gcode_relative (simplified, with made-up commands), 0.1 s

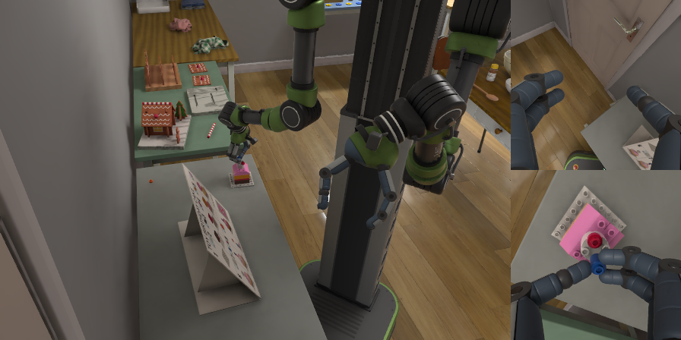R -20 -512 840, 12 -1 -99, 99 -6 12, 6, tips 0 -12 130, 12 11 131, -12 10 130. L 619 148 1353, 71 0 -71, 6 -100 6, 71, tips 0 44 145, 12 -44 146, -12 -44 146. Base. Camera 1172 301 1843, -69 -42 -59, -53 85 0

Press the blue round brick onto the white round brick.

T1 G91 G1 X0.5 Y-0.9 Z0.0 A0.0 B0.0 C0.0 S0.0
